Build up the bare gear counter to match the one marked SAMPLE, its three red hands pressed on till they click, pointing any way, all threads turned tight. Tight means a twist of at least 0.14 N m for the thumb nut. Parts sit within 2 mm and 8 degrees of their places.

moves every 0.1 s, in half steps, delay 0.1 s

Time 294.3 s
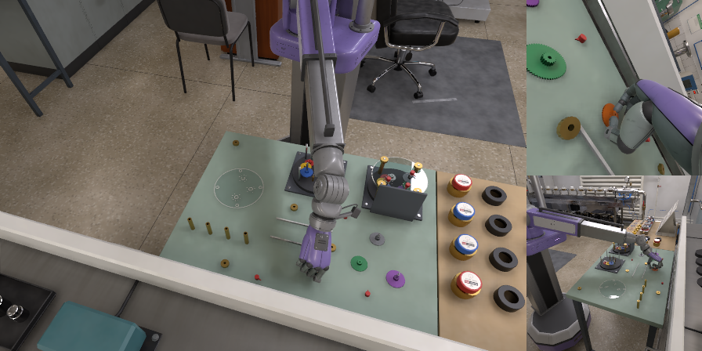C550 R519714348472596501496500400000t517536604i519559604m507534582r492530574l483531565e530659400

R500470503t500502499r500500497
R501444508500494500500
R501414517500486500500
R504400541500466500500
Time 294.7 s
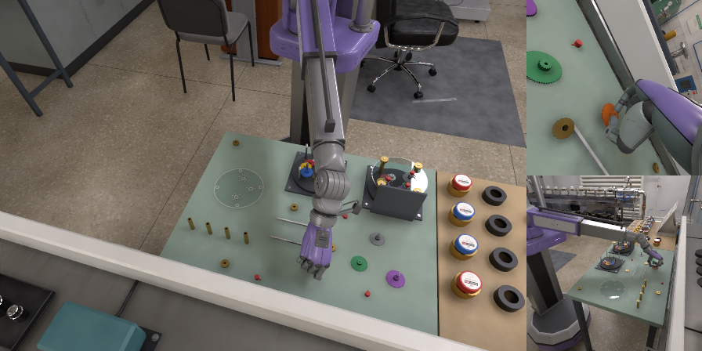C550 R519709348472596501497500400000t518536604i519559604m507533578r492530571l483531563e530654400

R507402570500440500500
R509426596501418498500
R510458610501404498500
R510484613501400498500
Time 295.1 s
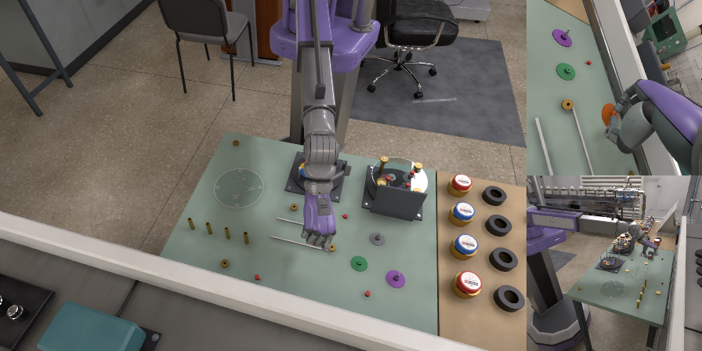C550 R520691360473596491533501406000t518536604i519559604m507533578r492530571l483531563e522639414

R512496614500398497500i500497499
R512498614500398497500t500503499m500500499r499500498
R510500613503398497500m500500498r500500497l500501500
R510502613504398498500i501496498l500501499
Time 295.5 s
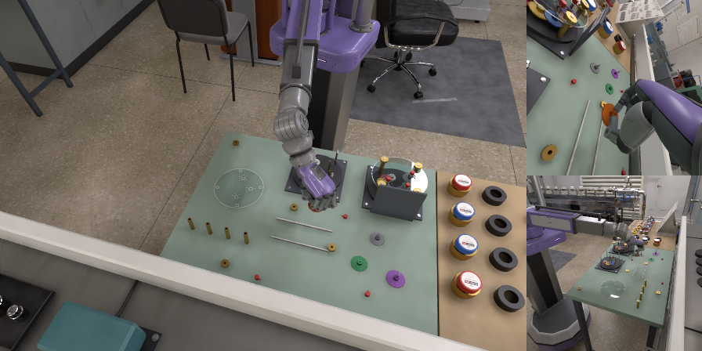C550 R523689381484596476585501448000t518536604i519559604m507533578r492530571l483531563e509637430

R509504611504398498500r500500497
R508520609504400498500
R508542603504404498500
R508554584504420498500
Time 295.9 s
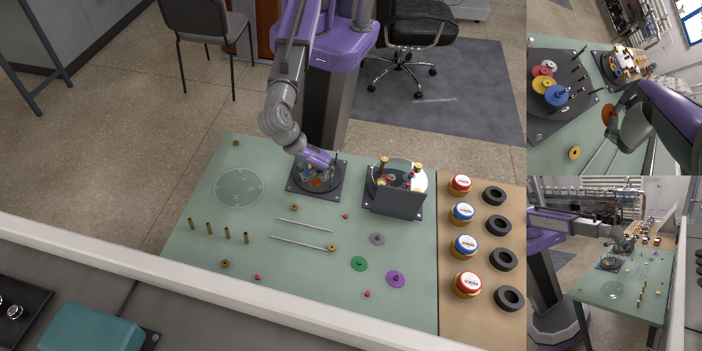C550 R526690403503596471599501514000t517536604i519558604m507533576r492530569l483531561e503638434

R504546559504446498500
R502532534503470500500
hold
Ri500497499
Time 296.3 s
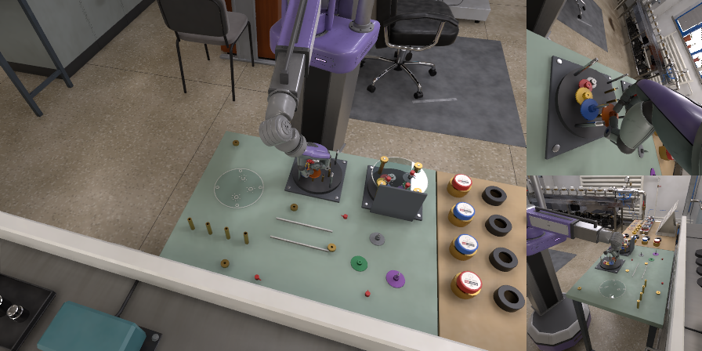C550 R528699415515596476585500552000t517536604i519558604m507533576r492530568l483531561e504646434

Rt501502499i500498499m500500501l501500502
Rr499500500
hold
Rm500501501
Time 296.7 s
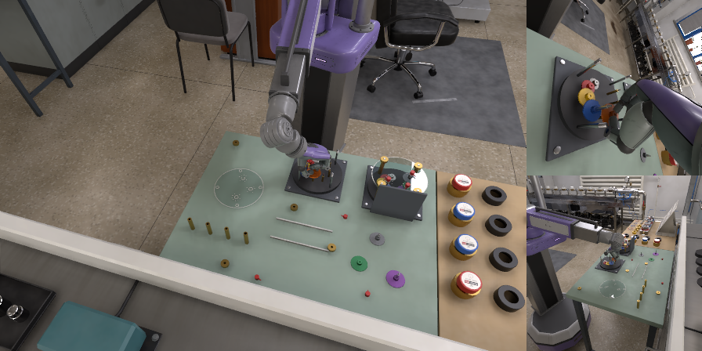C550 R528700416515596476584500554000t518536604i519558604m507533577r492530569l483531561e504646434

R499500502
R499504502
R499508502
R499510502
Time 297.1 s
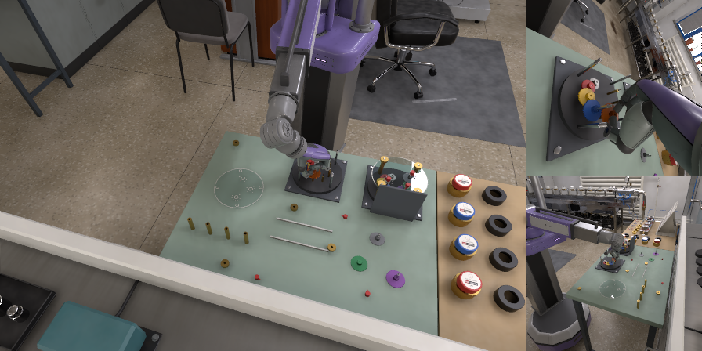C550 R528700416515596477584500554000t518536604i519559604m507534578r491530570l483531562e504647434

R499510502
R499508502
R499508502
R499508502
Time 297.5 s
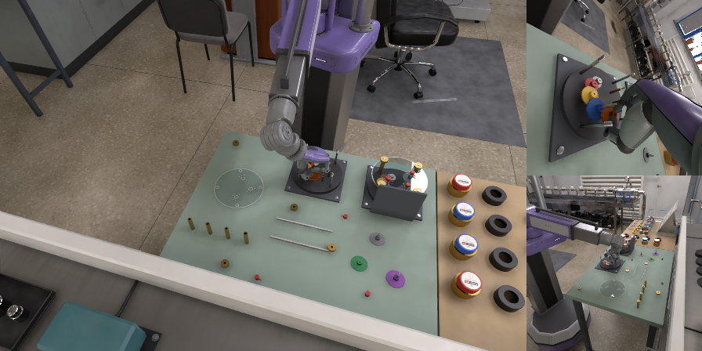C550 R528702416515596477584500554000t518536604i519559604m507534578r491530570l483531562e504648434

R500506503
hold
hold
hold
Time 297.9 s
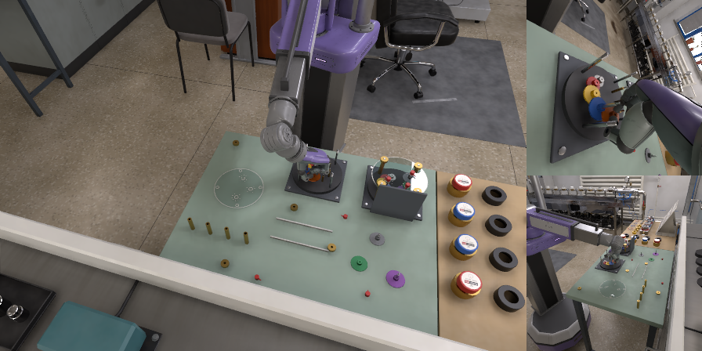C550 R528704416515596477584500554000t518536604i519559604m507534578r491530570l483531562e504650434

Rt500501500r501500500l500500501
Rt500501500i500499500r501500500l500500501
Rt500499500i500501500r499500500l501500500
Rr499500500l500500499
Rt500499500i500501500
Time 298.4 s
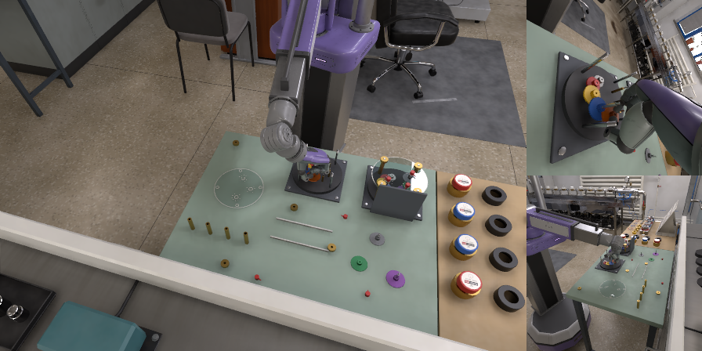C550 R528704416515596477584500554000t518536605i519559604m507534578r492530570l482531562e504650434

Rt500498500i500501500
Rt500498500i499502500
Rt500498500l500500501
R499494502t500499500
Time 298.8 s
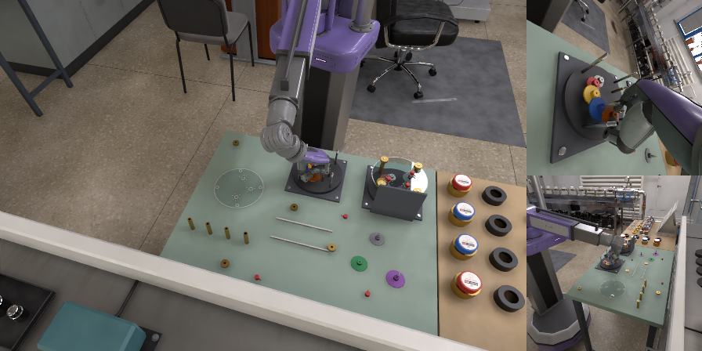C550 R528704416515596477584500554000t518534604i519560604m507534578r491530570l482531561e504650434

R499480502t500501500
R501456498500502500500t500501500m500500502r500500502l500500502
R506424490502508501500m500501505r500501503l501500505
R519404469504524501500m500501506l501501506
